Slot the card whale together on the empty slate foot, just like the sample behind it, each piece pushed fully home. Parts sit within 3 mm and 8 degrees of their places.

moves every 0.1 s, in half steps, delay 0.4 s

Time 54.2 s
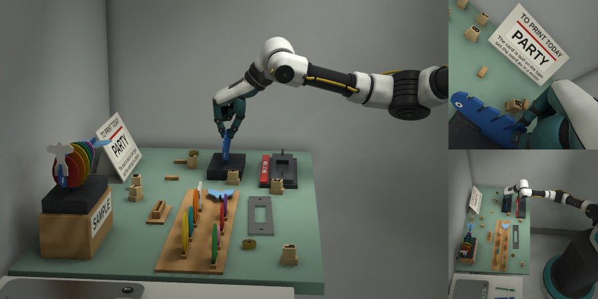C515 R498601682494599512401493513000t516539624i516553626m506544565r490542558l478541553e603575667

Rt500498500i500502500
Rt500496500i499504500
Rt500494499i499507499m500500502r500500502l500500502
Rt500494500m500501504
Rt500498500m500500504l501497503
Rm500500504r500500502l501498503
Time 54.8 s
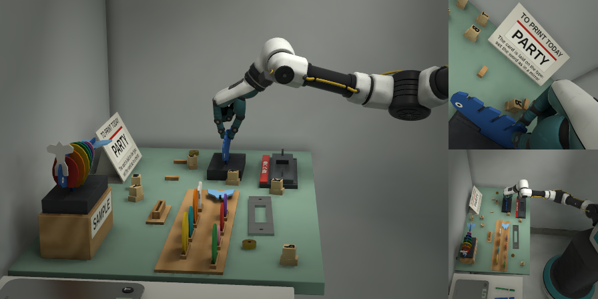C515 R498602682494599512401493513000t515537625i516555626m506544565r490542558l478541553e603575666

Rl500499504
Rm500500502r500500502
R504490499m500500502r500500502l500500502
R504482499i500499500m500500502l501500501
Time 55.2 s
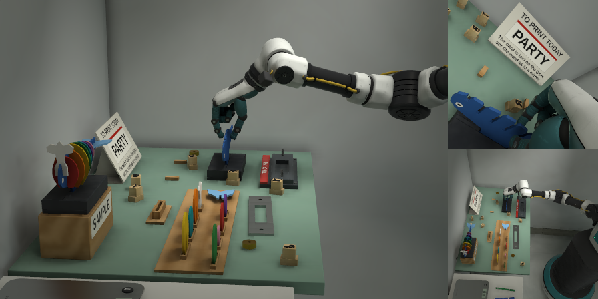C515 R498602682494599512401493513006t515532624i516561625m506544569r490541560l479539555e603575666

R503472499m500500502r500500502l501500501
R503462497m500500502
R501452490r500500502
R502444477496500499500r500499501
